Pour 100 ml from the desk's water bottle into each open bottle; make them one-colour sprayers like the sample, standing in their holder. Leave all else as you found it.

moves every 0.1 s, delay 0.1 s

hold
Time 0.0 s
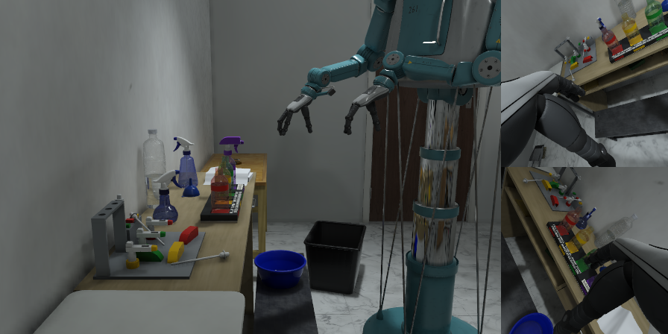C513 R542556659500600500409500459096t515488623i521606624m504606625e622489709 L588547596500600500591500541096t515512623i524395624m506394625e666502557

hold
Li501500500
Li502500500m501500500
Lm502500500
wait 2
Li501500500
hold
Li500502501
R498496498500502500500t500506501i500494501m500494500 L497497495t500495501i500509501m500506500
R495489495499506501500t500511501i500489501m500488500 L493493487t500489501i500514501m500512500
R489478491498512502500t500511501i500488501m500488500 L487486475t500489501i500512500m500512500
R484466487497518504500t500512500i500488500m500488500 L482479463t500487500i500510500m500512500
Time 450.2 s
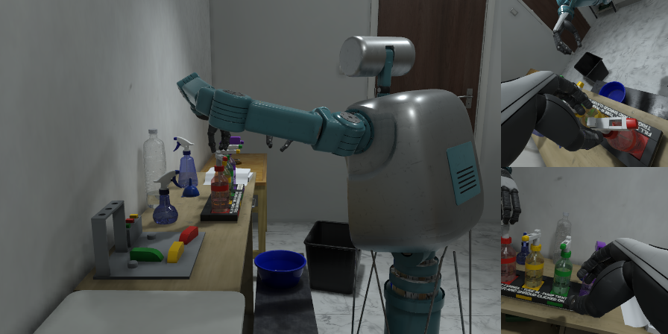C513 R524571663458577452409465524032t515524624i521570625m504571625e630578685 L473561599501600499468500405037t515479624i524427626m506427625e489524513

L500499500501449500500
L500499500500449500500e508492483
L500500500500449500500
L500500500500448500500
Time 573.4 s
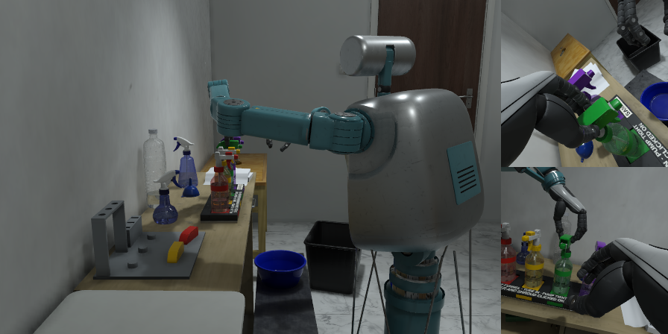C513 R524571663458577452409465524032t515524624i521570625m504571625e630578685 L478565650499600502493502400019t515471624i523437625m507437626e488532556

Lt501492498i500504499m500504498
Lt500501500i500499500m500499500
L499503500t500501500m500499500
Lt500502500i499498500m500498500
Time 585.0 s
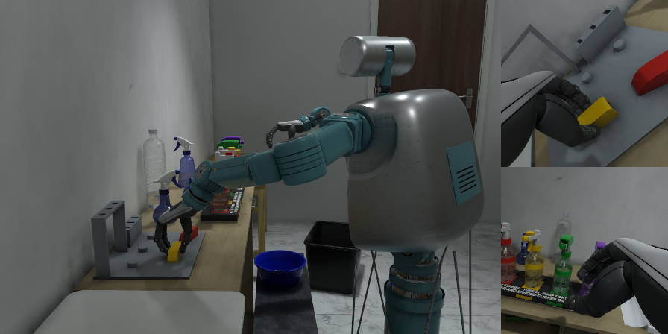C513 R524571663458577452409465524032t515524624i521570625m504571625e630578684 L450613518500600500600500493019t515471624i524437625m506437626e525545467

hold
hold
hold
hold
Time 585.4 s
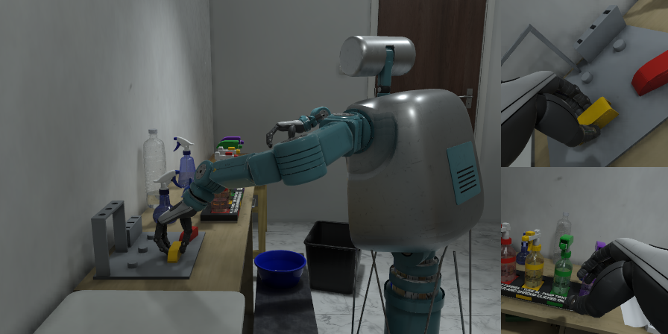C513 R524571663458577452409465524032t515524624i521570625m504571625e630578684 L450613518500600500600500493019t515471624i524437625m506437626e525545467

hold
hold
hold
hold
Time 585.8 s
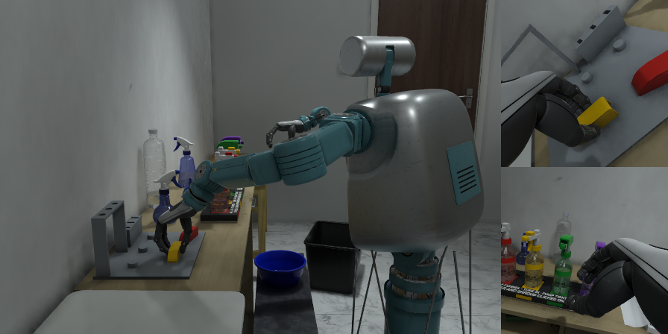C513 R524571663458577452409465524032t515524624i521570625m504571625e630578684 L450613518500600500600500493019t515471624i524437625m506437626e525545467

hold
hold
hold
hold
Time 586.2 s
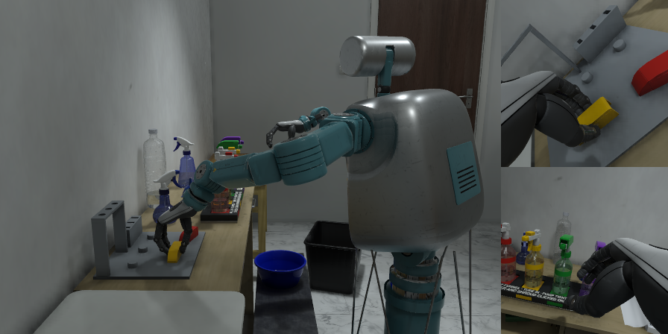C513 R524571663458577452409465524032t515524624i521570625m504571625e630578684 L450613518500600500600500493019t515471624i524437625m506437626e525545467

hold
hold
hold
hold
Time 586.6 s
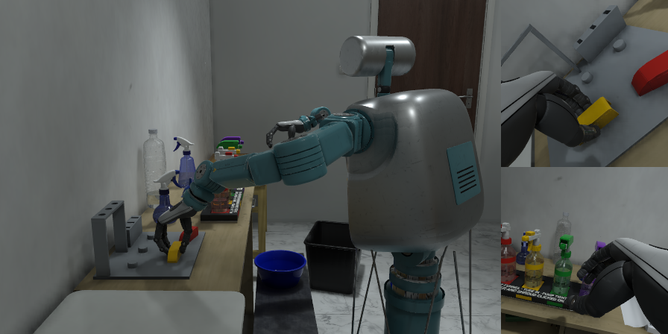C513 R524571663458577452409465524032t515524624i521570625m504571625e630578684 L450613518500600500600500493019t515471624i524437625m506437626e525545467

hold
hold
hold
hold
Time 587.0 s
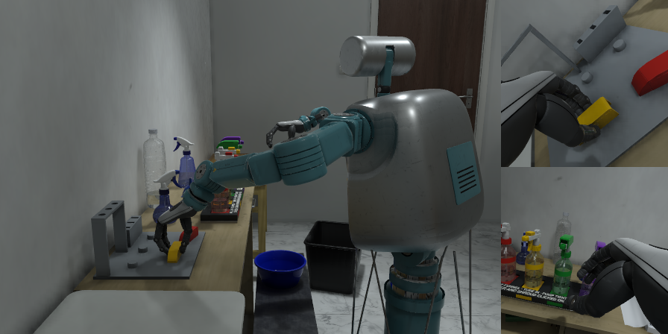C513 R524571663458577452409465524032t515524624i521570625m504571625e630578684 L450613518500600500600500493019t515471624i524437625m506437626e525545467

hold
hold
L500491500
L500481501t502472489
